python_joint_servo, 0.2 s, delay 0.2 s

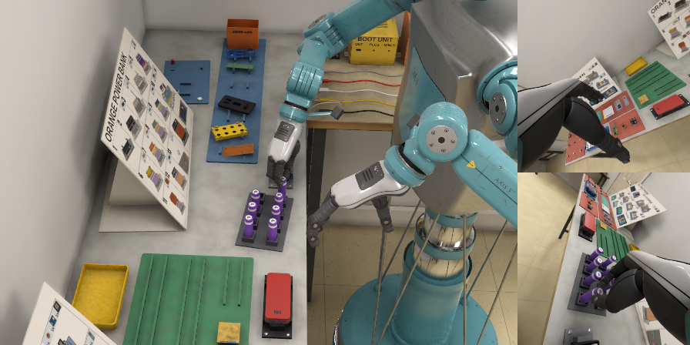R joints 45 28 -63 114 35 -70 22, 414 -16 902, 1 0 -100, 65 76 1, 5, tips 15 31 124, 17 59 125, 7 43 71. L joints 11 83 27 124 82 -89 31, 394 409 1179, 0 0 -100, -100 0 0, 96, tips 15 12 123, 21 -106 124, 4 -106 125. Torso joints 351. Base. Camera 664 1145 1997, -12 -73 -67, -99 16 1
right.servo_j([0.791, 0.481, -1.107, 1.994, 0.612, -1.216, 0.386])
right.gripper.move(0.005)
right.move_thumb(0.015, 0.031, 0.124)
right.move_index(0.017, 0.059, 0.125)
right.move_middle(0.007, 0.043, 0.071)
left.servo_j([0.184, 1.444, 0.471, 2.167, 1.431, -1.558, 0.534])
left.gripper.move(0.096)
left.move_thumb(0.015, 0.012, 0.123)
left.move_index(0.021, -0.106, 0.124)
left.move_middle(0.004, -0.106, 0.125)
torso.move(0.351)
base.move(0.000, 0.000, 0.000)

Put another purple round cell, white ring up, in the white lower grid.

right.servo_j([0.788, 0.623, -1.043, 2.145, 0.708, -1.250, 0.384])
right.gripper.move(0.000)
right.move_thumb(0.017, 0.046, 0.120)
right.move_index(0.019, 0.044, 0.121)
right.move_middle(0.007, 0.043, 0.067)
left.servo_j([0.185, 1.444, 0.472, 2.169, 1.431, -1.558, 0.536])
